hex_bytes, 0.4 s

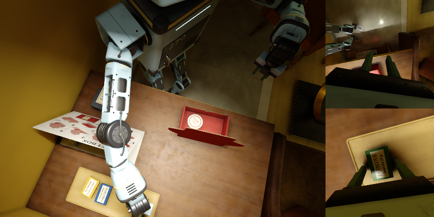R -104 1046 -181, -7 98 -20, -95 -1 31, 82. L 454 834 416, 1 100 -1, 74 -1 -68, 36. Base. Camera 1074, 0 96 29, 100 0 0

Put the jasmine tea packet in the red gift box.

7F57F78287F87F380241D800800800800800800ABC800800800
